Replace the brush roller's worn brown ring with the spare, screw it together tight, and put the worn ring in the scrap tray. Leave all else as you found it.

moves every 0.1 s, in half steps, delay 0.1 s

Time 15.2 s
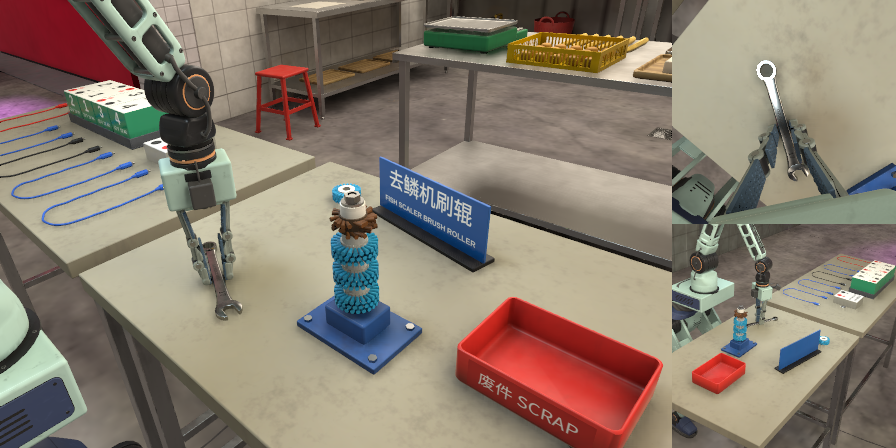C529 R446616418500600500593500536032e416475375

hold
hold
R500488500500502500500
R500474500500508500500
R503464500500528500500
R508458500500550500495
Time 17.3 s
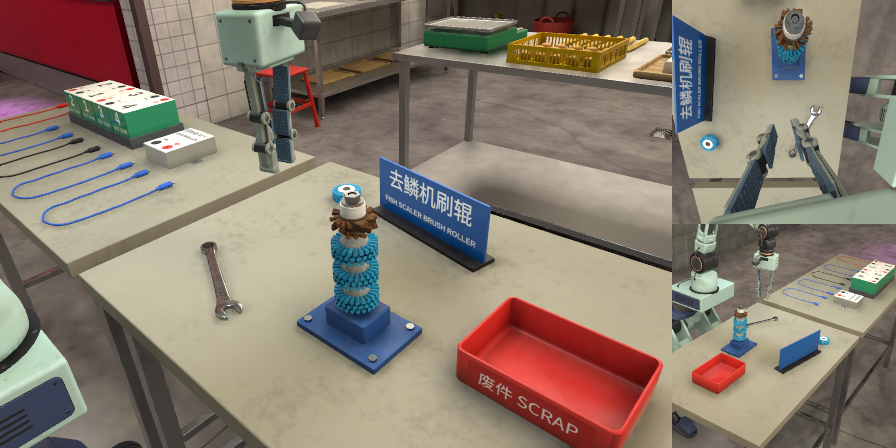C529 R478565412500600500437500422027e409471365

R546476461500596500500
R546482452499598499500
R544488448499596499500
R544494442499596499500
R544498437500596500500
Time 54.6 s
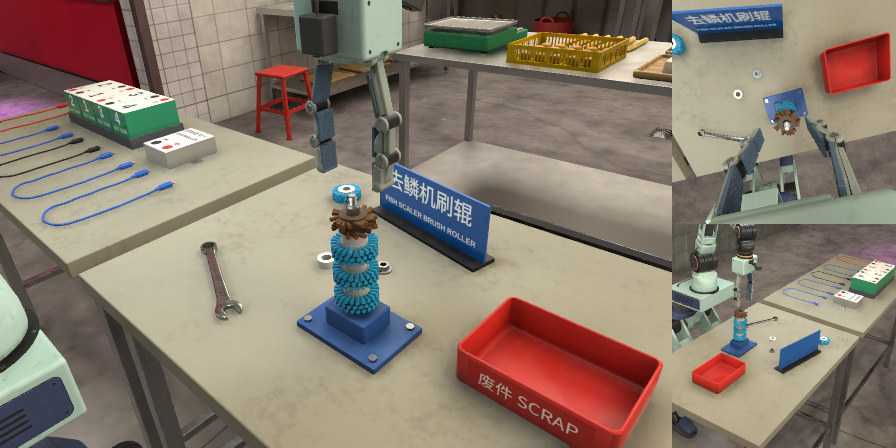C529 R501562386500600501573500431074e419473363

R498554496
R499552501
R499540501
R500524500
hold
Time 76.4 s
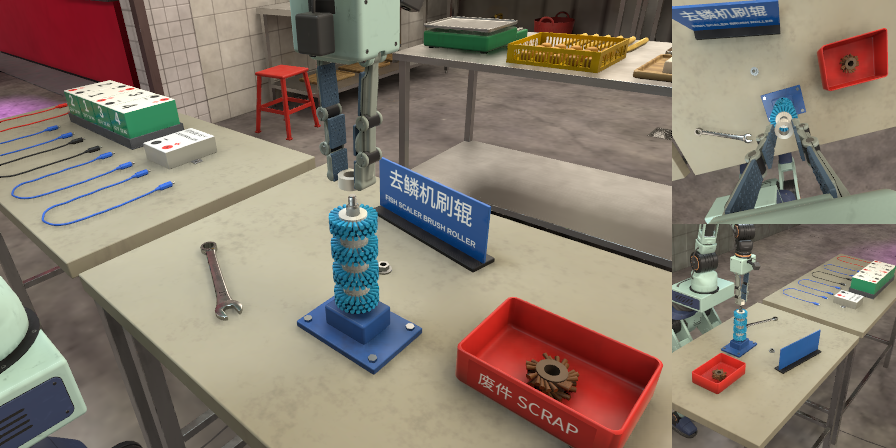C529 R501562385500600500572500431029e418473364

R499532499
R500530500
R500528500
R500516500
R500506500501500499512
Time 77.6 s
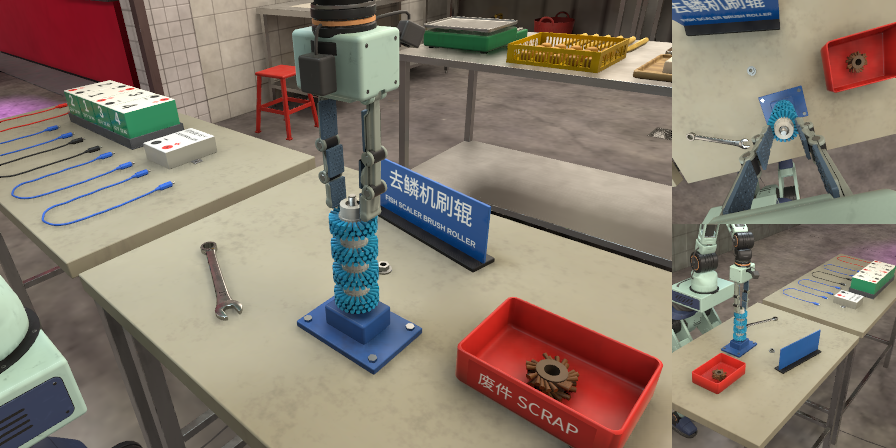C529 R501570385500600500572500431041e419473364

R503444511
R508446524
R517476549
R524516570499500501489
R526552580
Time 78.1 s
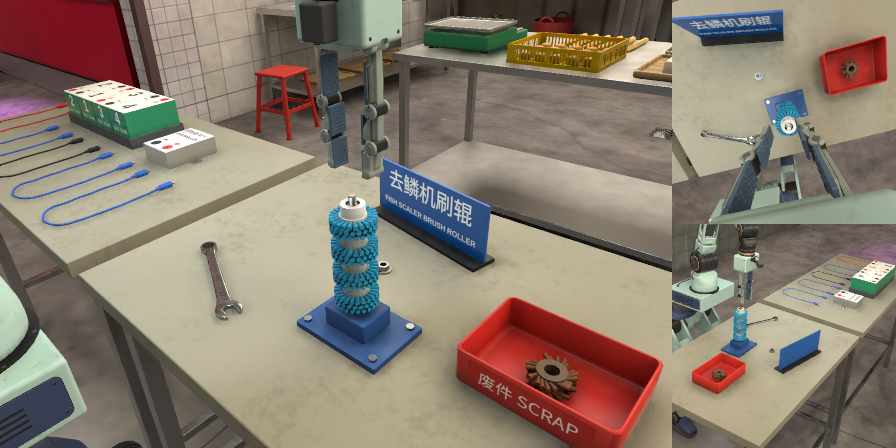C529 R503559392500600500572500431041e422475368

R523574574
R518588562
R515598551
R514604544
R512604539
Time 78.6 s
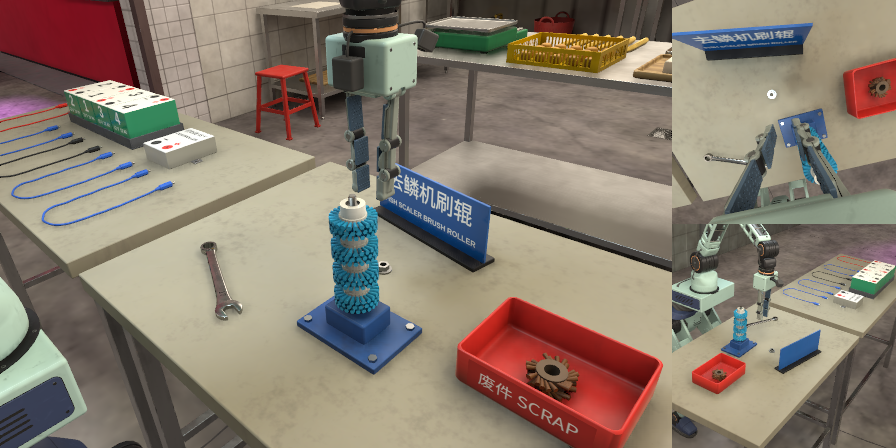C529 R509581410499600499572500431030e434483379

R511600538
R511596535
R509576528
R506550520
R502522510
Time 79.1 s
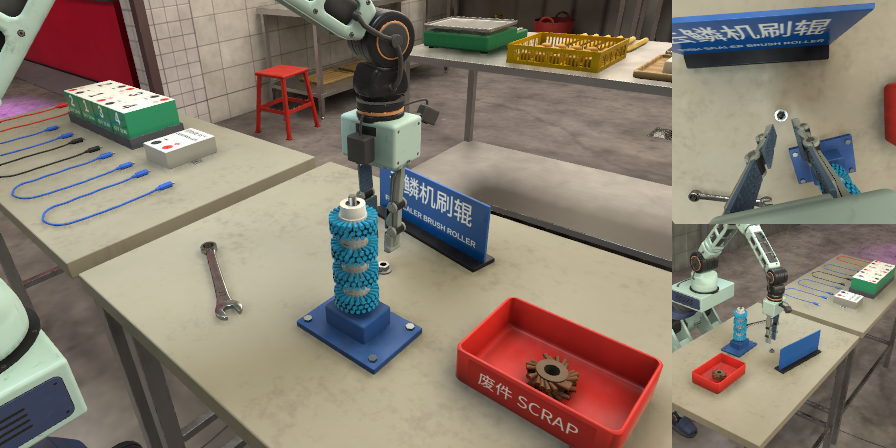C529 R511604418499600499572500431030e443491386

R500508503
hold
hold
R501512501500498500500
R501528501
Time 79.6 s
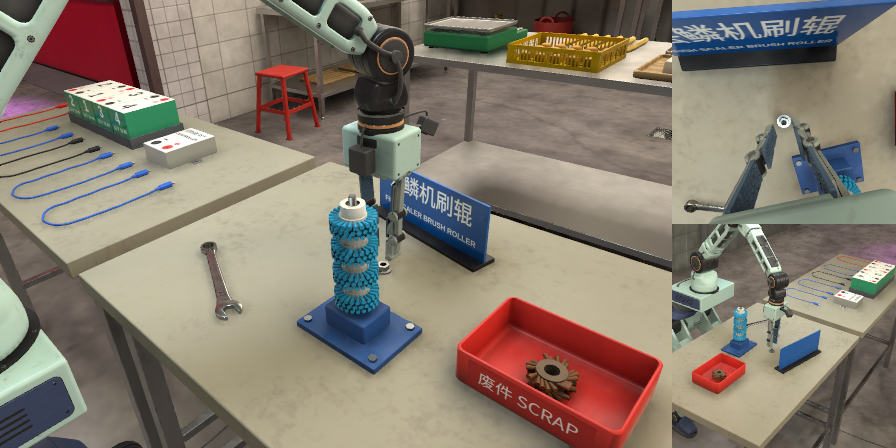C529 R512608419500600500572500431030e444492387

R501536501
R500530500
R500518500
hold
hold
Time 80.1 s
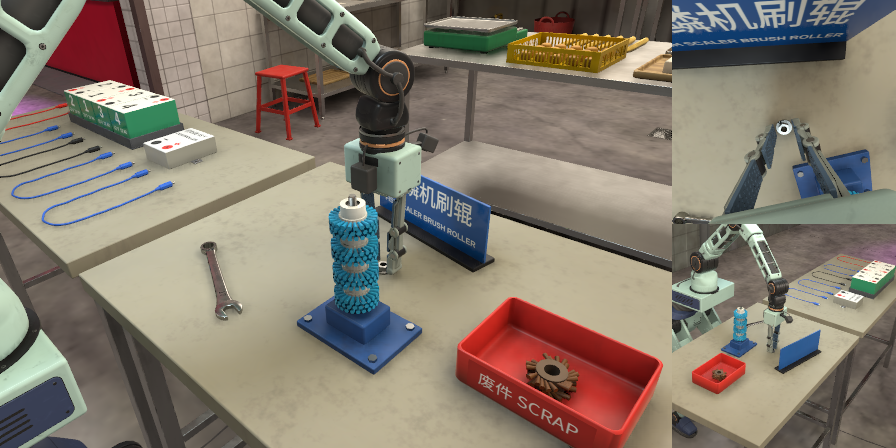C529 R512615420500600500573500432030e447495389

R500500500500500500470
hold
hold
hold
hold
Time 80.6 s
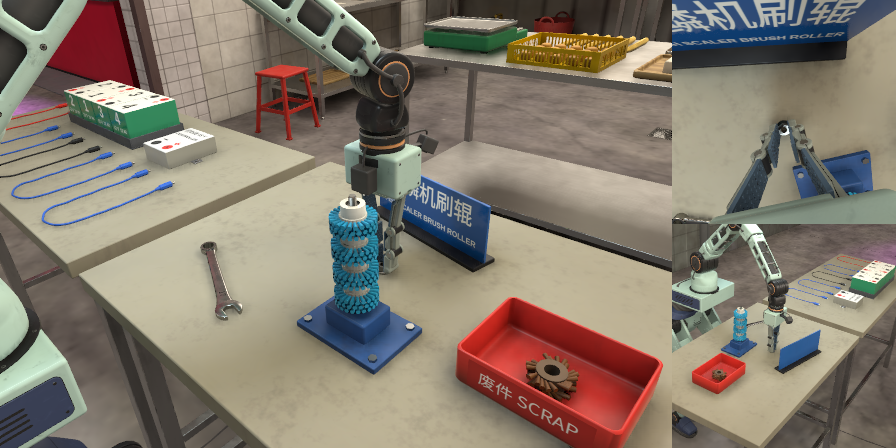C529 R512615420500600500573500432017e447495389

hold
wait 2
R500488500501494499500
R500472500501486499500
R500450497500472500500
R500430494499454501500
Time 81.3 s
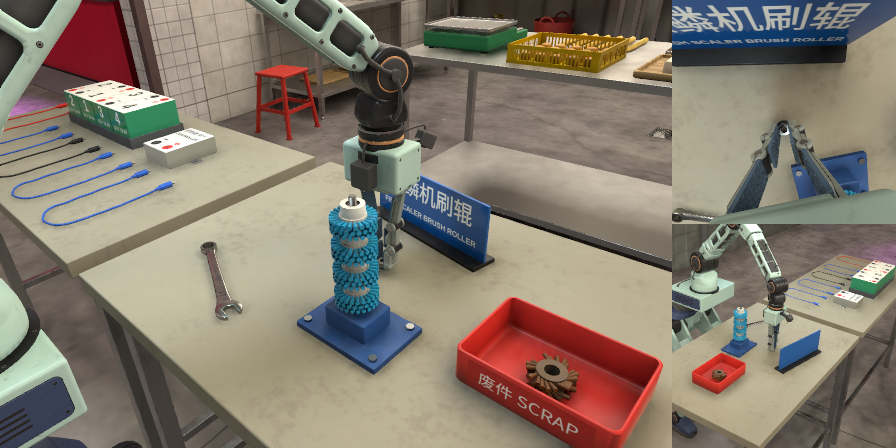C529 R512611420501600500578500437016e445492386

R498412490500438503500
R495402487501430501500
R495398485500426500500
R494396483500424500500
R494398477499424501500
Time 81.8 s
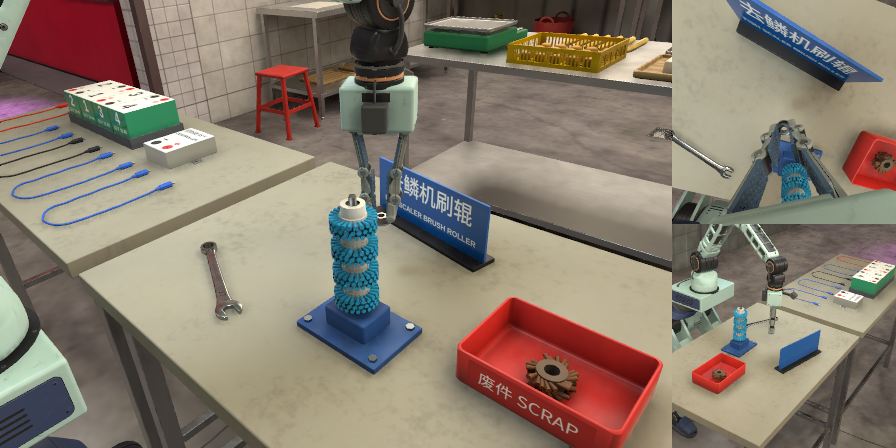C529 R511586417500600500600500494016e438484376

R492402470499422501500
R486408456500418500500
R480416442500416500500
R477432428499418501500
R474446420499420501500
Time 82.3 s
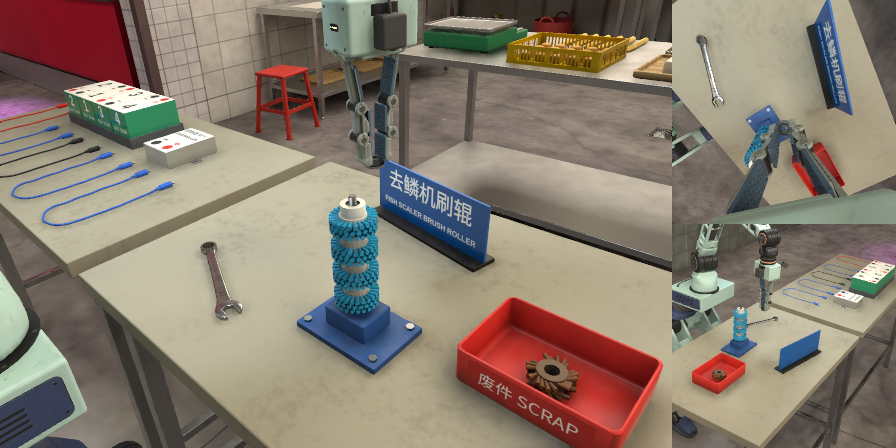C529 R508563407501600500582499557016e430478367

R474458420500426503500
R476464424499436501500
R482476444499454501500
R489484465499470501500
R497492483499484501500
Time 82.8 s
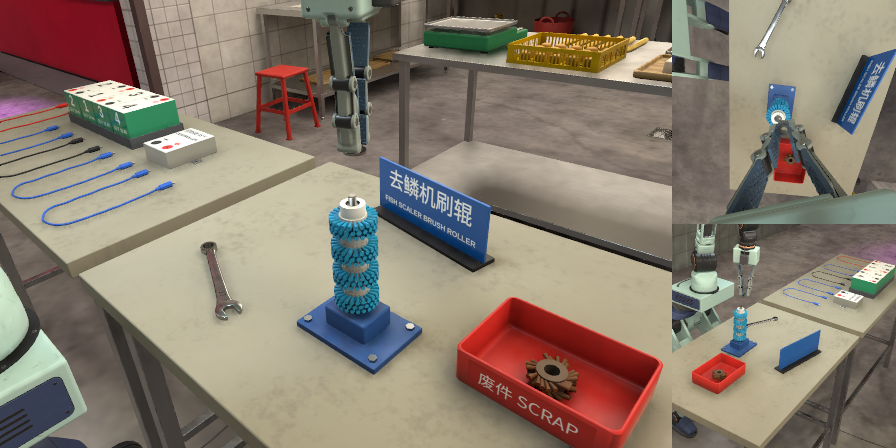C529 R501551387500600500534500594016e419473359

hold
R500500500
hold
R499504501
R499516501
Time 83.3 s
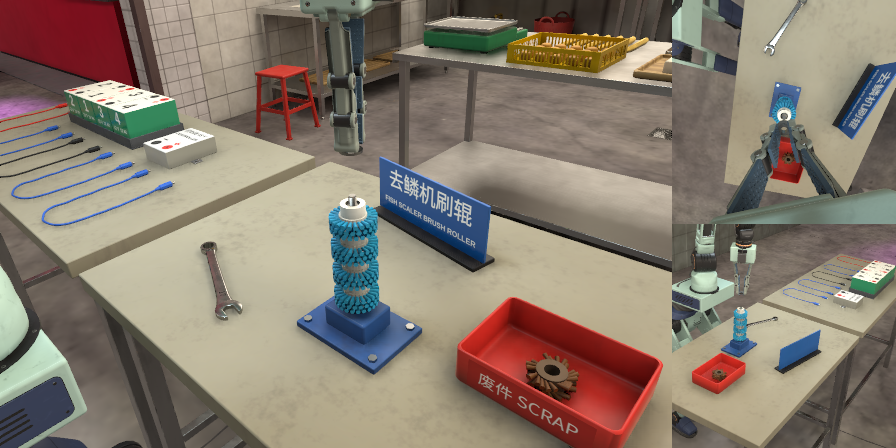C529 R501550385499600500527500596016e418473358

R500532503
R500548500
R500554500
R500544500
R500530500
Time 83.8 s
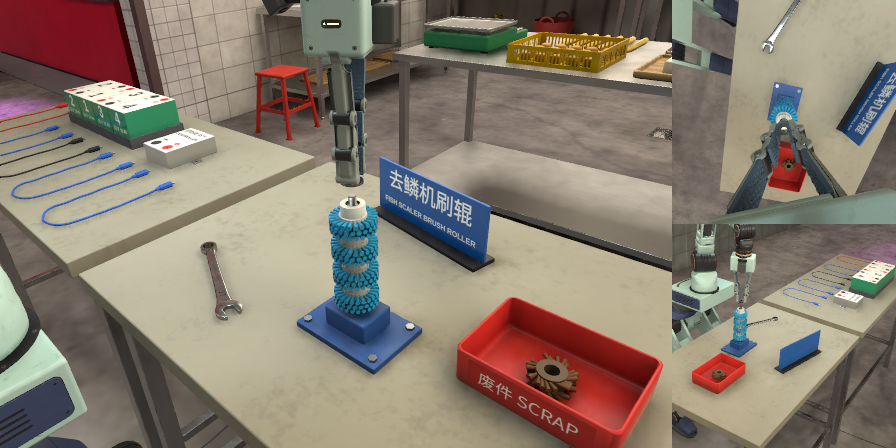C529 R501561385499600500527500596016e419473358

R500518500
R500514500501508499500
R500508500501548499500
R501502501500592500500
R501502501500614500500
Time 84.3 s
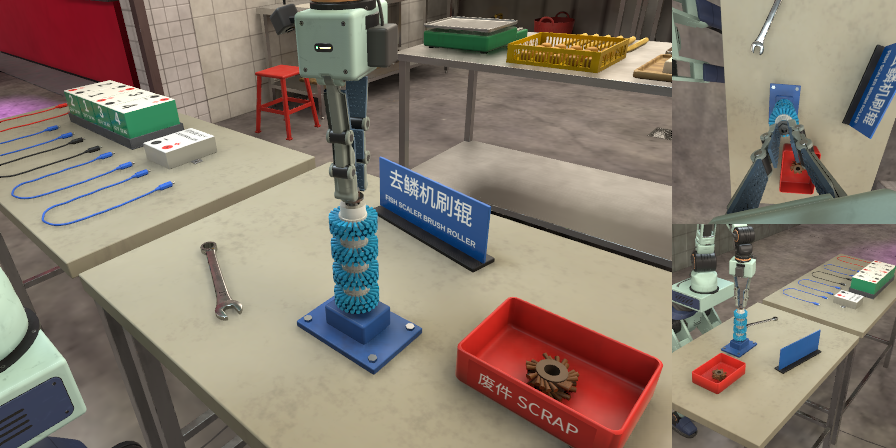C529 R501565385500600500558500582016e420473359

R501502501500618500500
R501502501500618500500
R501502501500618500500
R500502500500616500500
R500502500500616500500
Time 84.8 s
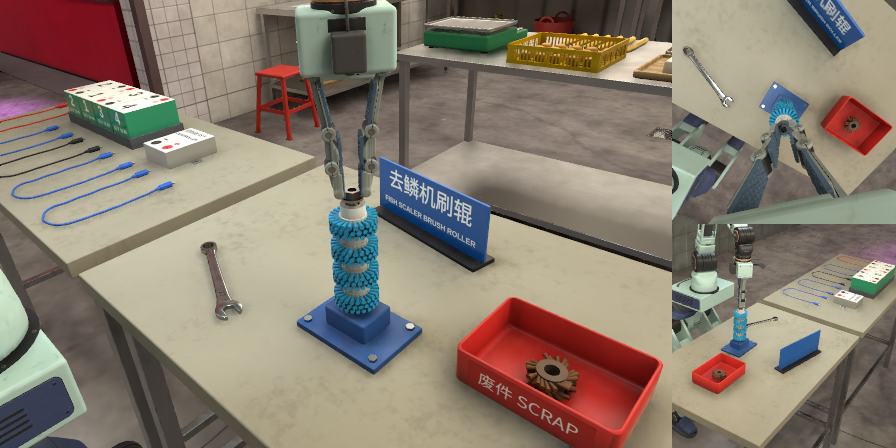C529 R501565385500600500599500486016e419473361

R500502500500616500500
R500502500500616500500
R499502501500618500500
R499502501500618500500
R499502501500616500500
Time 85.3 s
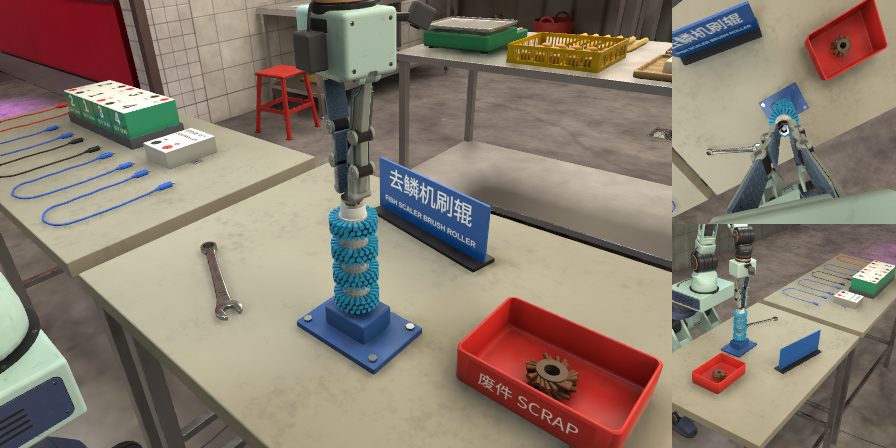C529 R501565385500600500533500406016e419473362

R499502501500618500500
R499502501500618500500
R499502501500616500500
R499502501500616500500
R500502503500616500500
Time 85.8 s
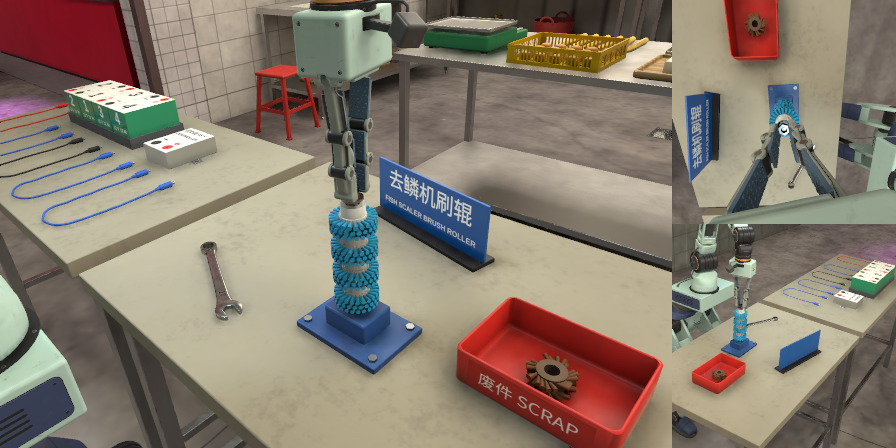C529 R501565385500600500440500420016e418473363

R500502503500616500500
R500502503500618500500
R500502503500618500500
R500502503500616500500
R500502503500616500500
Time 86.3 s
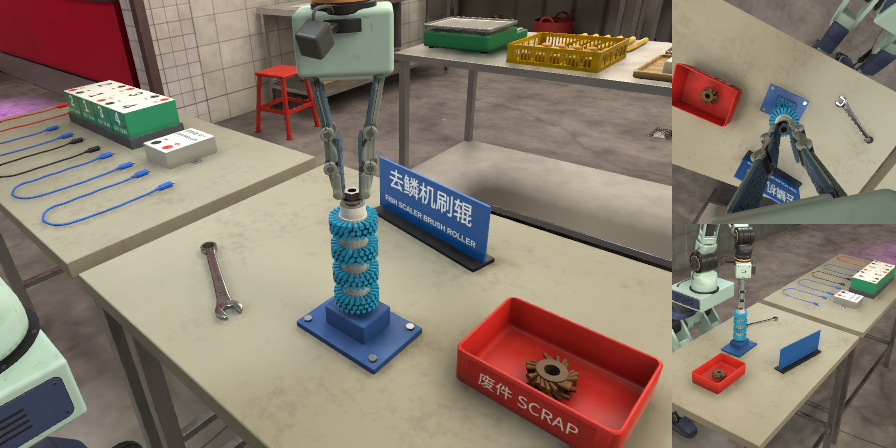C529 R501565385500600500404500526016e418473366

R500502503500610500500
R500502503500568500500
R500502503500524500500
R500502503500504500500
hold
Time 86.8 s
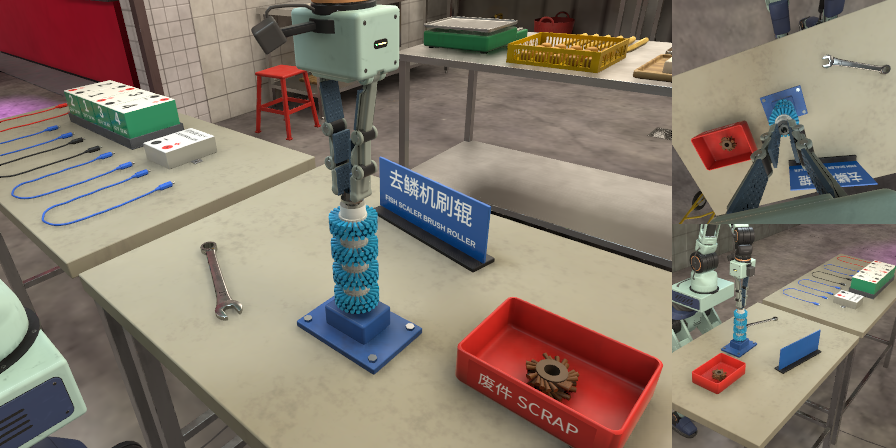C529 R501565385500600500430500572016e418473367

R500500500
hold
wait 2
R500500500500500500510
hold
hold
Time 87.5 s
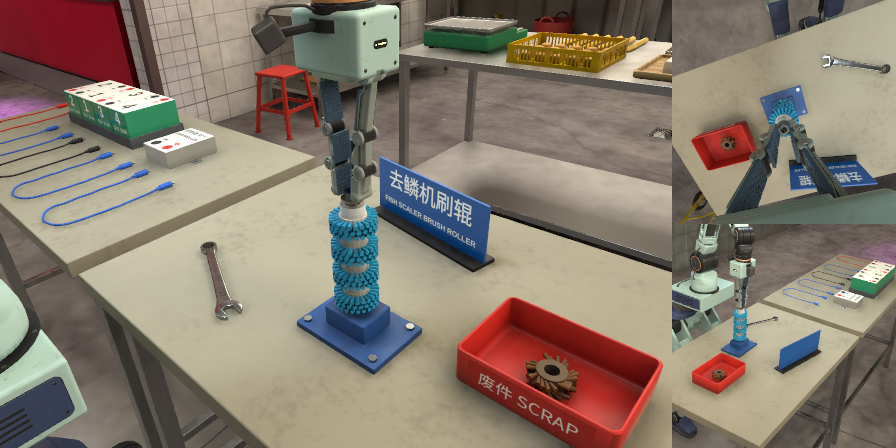C529 R501565385500600500430500572023e418473367

hold
R500500500500496500500
R501498501500460500500
R501496501500416500500
R501496501500390500500
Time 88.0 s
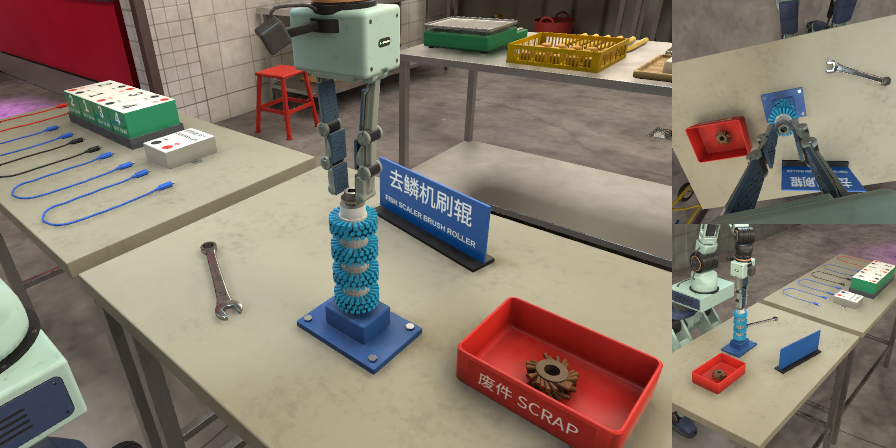C529 R501565385500600500412500547026e418473366

R500498500500386500500
R500500500500384500500
R500500500501384501500
R500500500501384501500
R500500500500384500500
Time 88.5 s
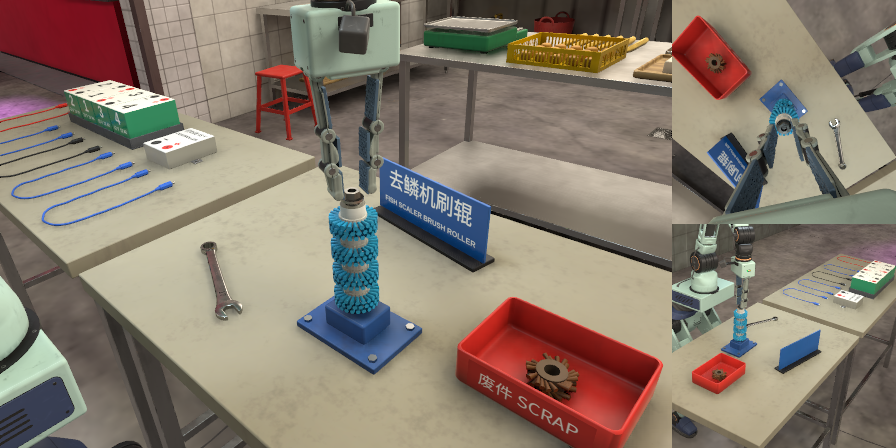C529 R501564385500600500417500445026e418473364

R500500500500384500500
R500500500500384500500
R500500500500386500500
R500500500500384500500
R500500500500384500500
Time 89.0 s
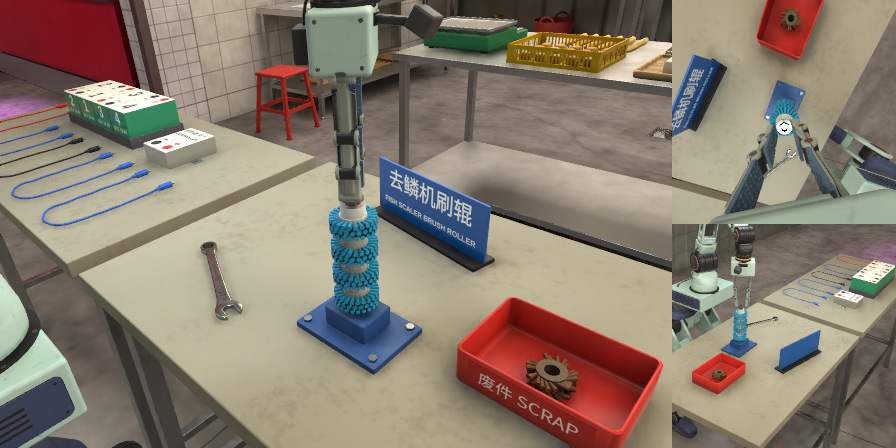C529 R501564385500600500509500400026e418473363

R500500500500384500500
R500500500500384500500
R500500500500384500500
R500500500499384501500
R500500500499382501500
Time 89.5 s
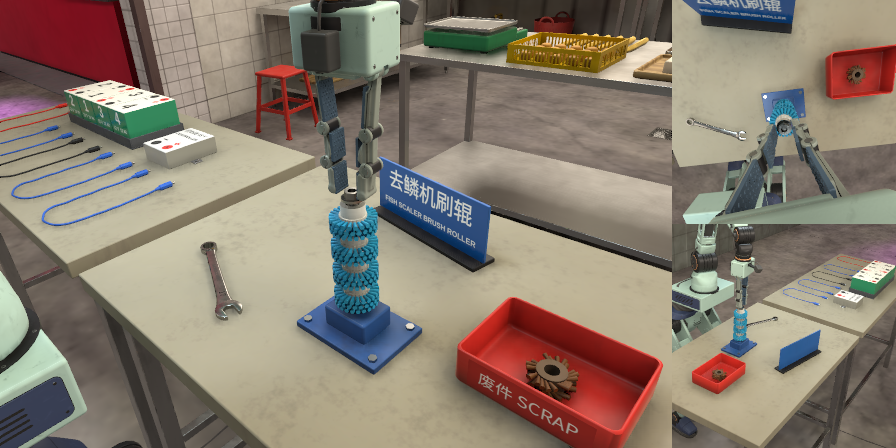C529 R501564385500600500588500452026e419473362

R500500500500384500500
R500500500500386500500
R500500500500384500500
R500502500501384501500
R500504500501386501500
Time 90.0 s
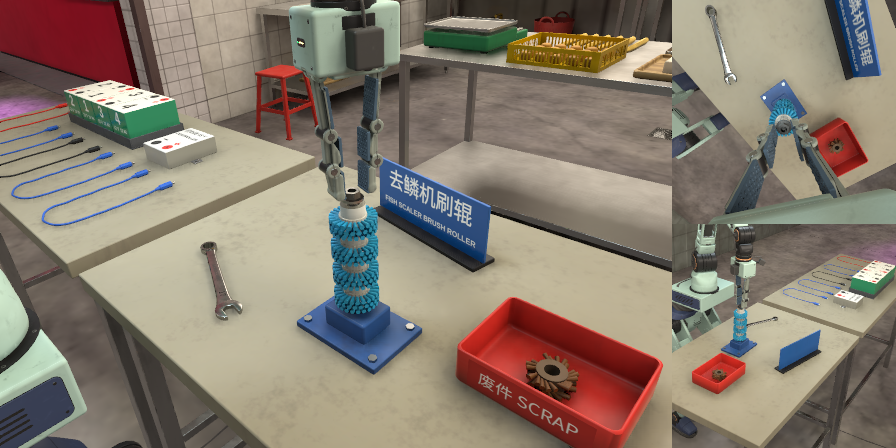C529 R501564385500600500584500554026e419473360

R500504500500386500474
R500502500500416500500
R500500500500462500500
R500500500500526500500
R501500501500580500500
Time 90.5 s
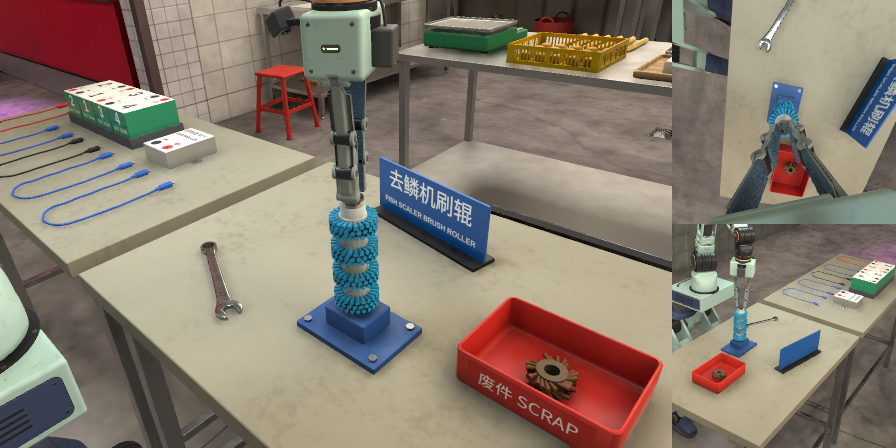C529 R501565385500600500531500595017e420473359

R501500501500610500500
R501500501499616499500
R501500501499618499500
R501500501500618500500
R500500500501618499500
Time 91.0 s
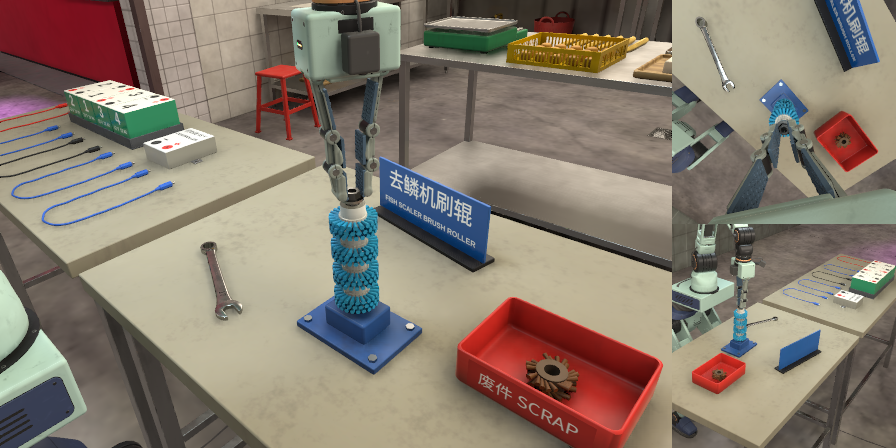C529 R501565385499600500599501512016e420473361

R500500500499616499500
R500500500500618500500
R500500500500616500500
R500500500500618500500
R500500500500618500500
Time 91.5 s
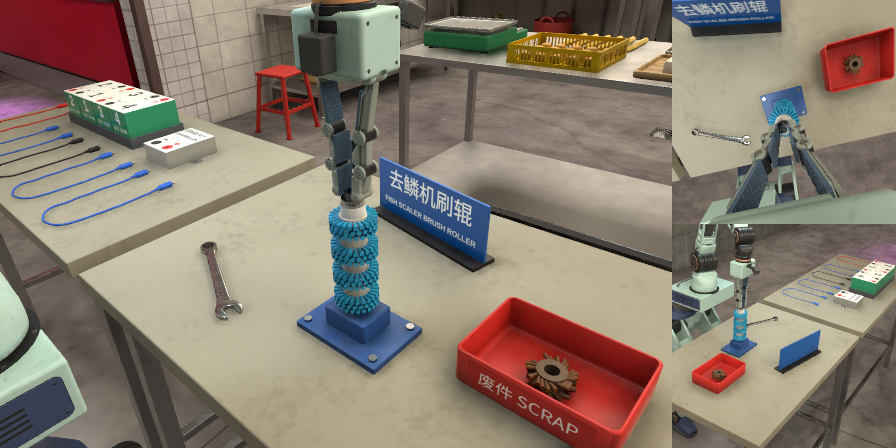C529 R501565385500600500557500418016e419473363

R500500500500618500500
R500500500500618500500
R499500501500616500500
R500500503499616499500
R500500503500616500500
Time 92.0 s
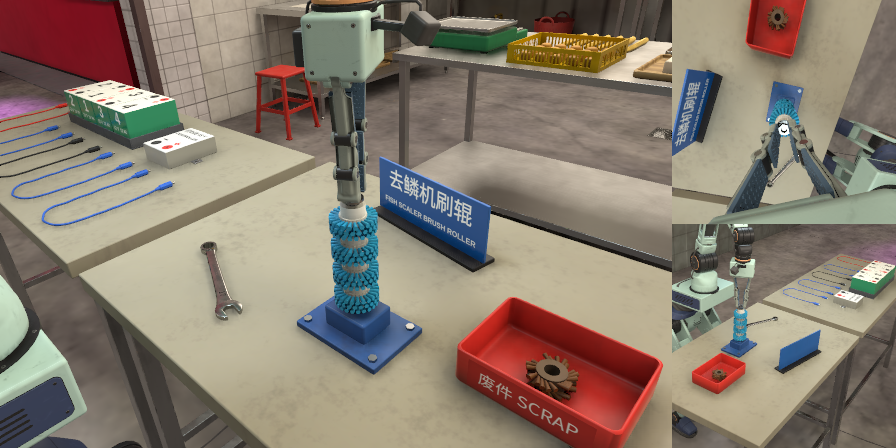C529 R501565385500600500463500407016e418473364

R501500501500618500500
R500500503500618500500
R500500503500618500500
R500500503500618500500
R500500503500618500500
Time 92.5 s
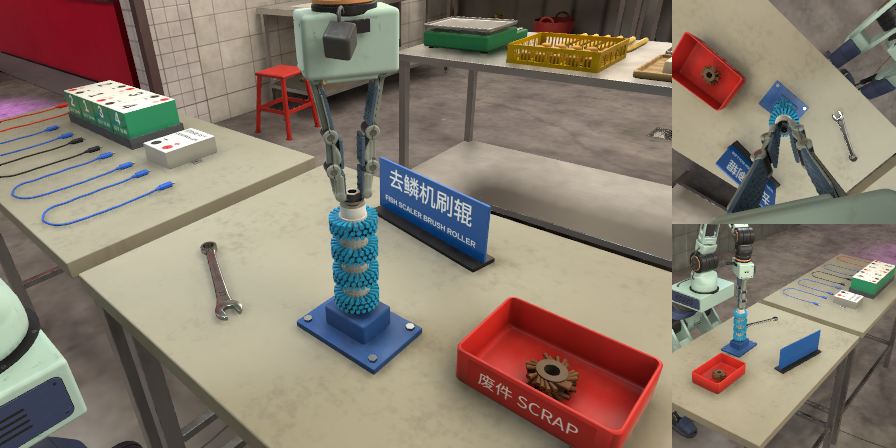C529 R501565385500600500400500501016e418473366

R501500501500616500500
R501500501500612500510
R501500501500578500500
R500500500499532499500
hold
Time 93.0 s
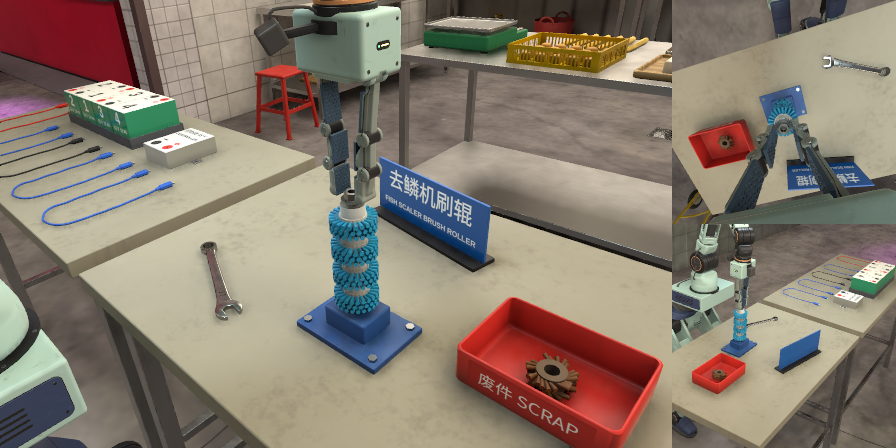C529 R501565385500600500430500571026e418474368

R499500499500500500500
hold
hold
R500498500500452500500
R500494500500404500500
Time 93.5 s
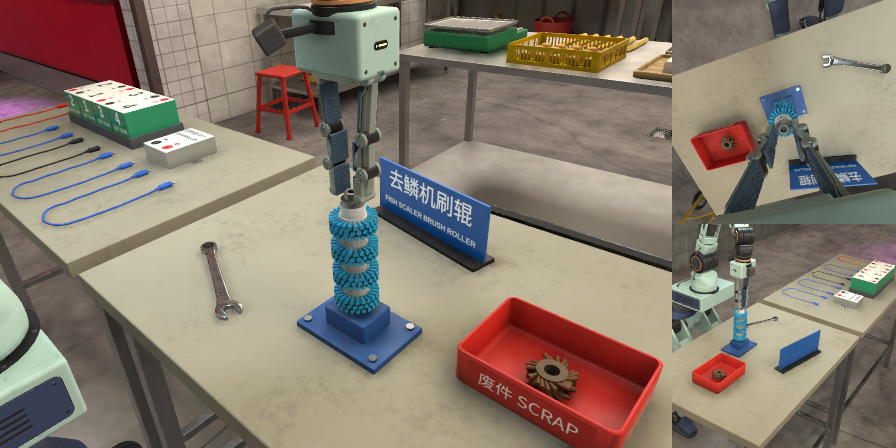C529 R501565385500600500421500561026e418473367

R500494500500386500500
R500498500500384500500
R501500501500384500500
R500502500500384500500
R500500500500384500500
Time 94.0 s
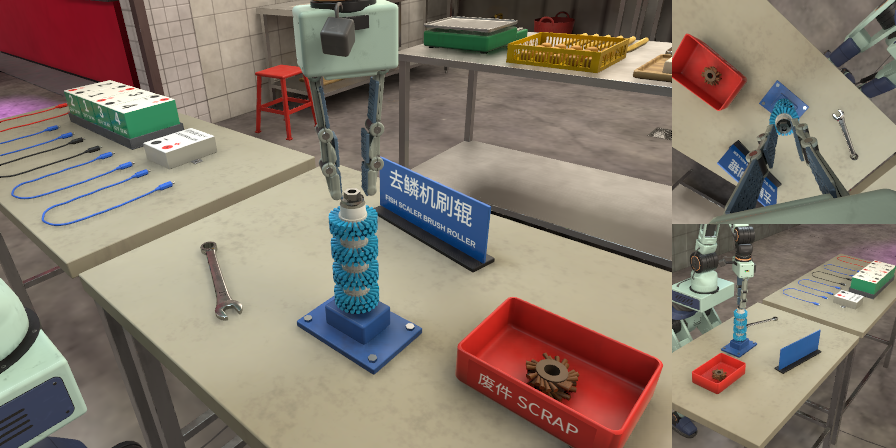C529 R501565385500600500408500460026e418473365

R500500500500384500500
R500500500499384501500
R500500500499384501500
R500500500501382501500
R500500500501386501500
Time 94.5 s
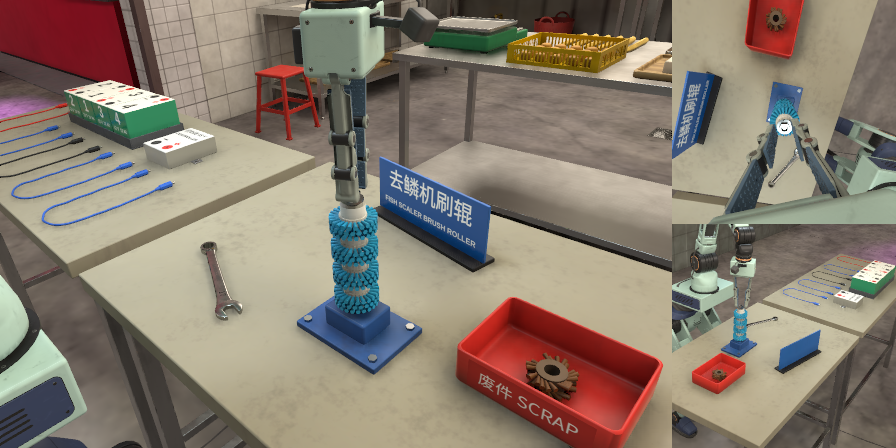C529 R501565385500600500492500400026e418473364

R500500500500384500500
R500500500500384500500
R500500500500384500500
R500500500500384500500
R500500500500384500500
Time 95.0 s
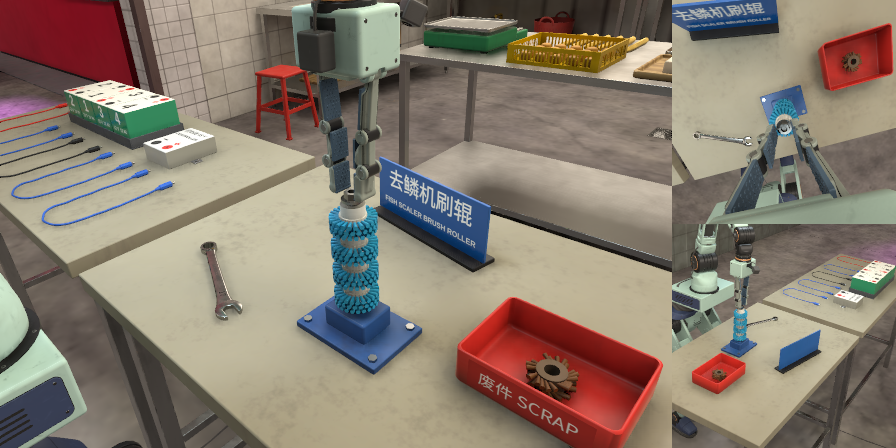C529 R501565385500600500584500446026e419473362

R500500500500384500500
R500500500500386500500
R500500500500384500500
R500502500500384500500
R500502500500384500500
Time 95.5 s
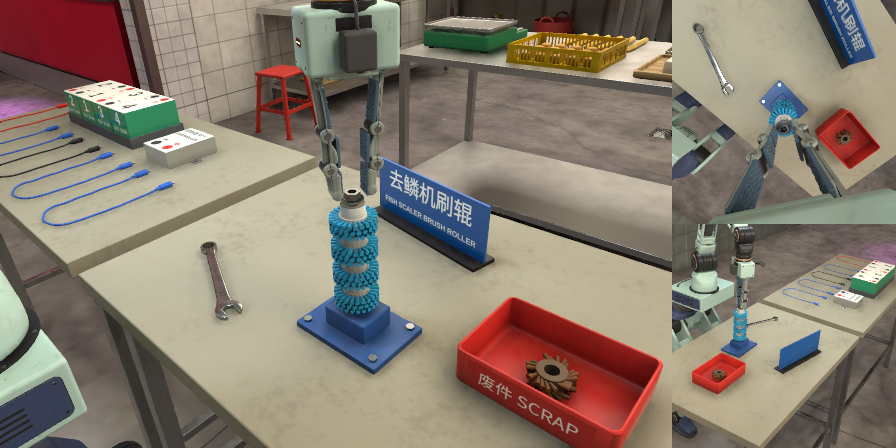C529 R501565385500600500587500549026e419473361

R500504500500384500500
R500504500500392500474
R500502500500426500500
hold
R501500501500536500500
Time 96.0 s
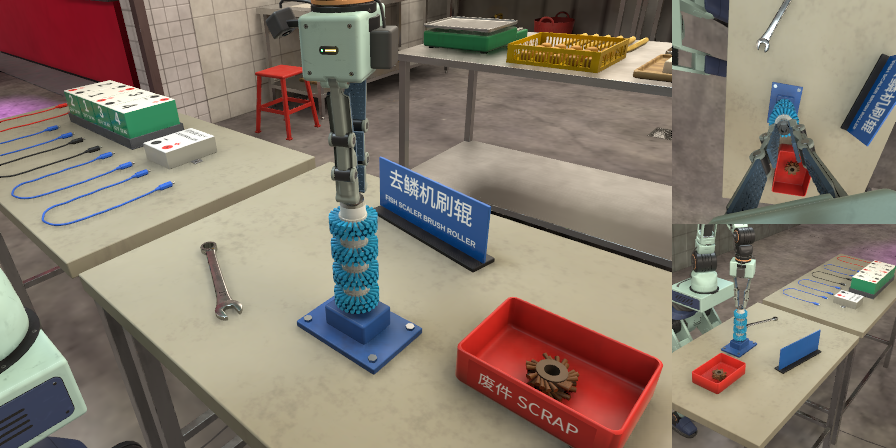C529 R501565385500600500530500595019e420473360

R501500501500590500500
R501500501500614500500
R501500501500618500500
R501500501500616500500
R501500501500618500500
